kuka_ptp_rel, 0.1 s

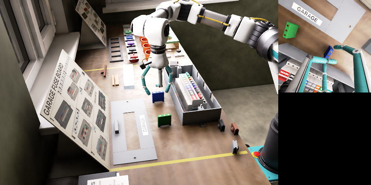R joints 126 33 -97 90 -75 93 -35, 611 -72 51, 0 0 -100, 3 -100 0, 73, tips 0 39 171, 38 22 200, -39 22 199. Torso joints 133. Base. Camera 758 809 666, -6 -83 -56, -99 11 -6

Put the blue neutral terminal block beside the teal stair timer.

GRIP(70.4)
SET_index({index_x -4.6, index_y -2.6, index_z -0.5})
SET_middle({middle_x 3.6, middle_y -2.0, middle_z 0.0})
